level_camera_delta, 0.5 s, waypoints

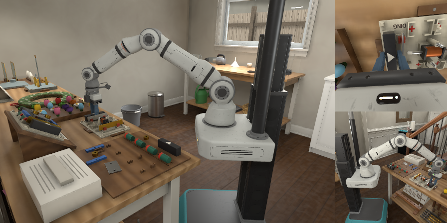R -397 426 1164, 0 100 0, 67 0 -74, 31. Base. Camera 459, 0 33 94, 100 0 0

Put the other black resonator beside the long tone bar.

R506462496500503500500 B500500500
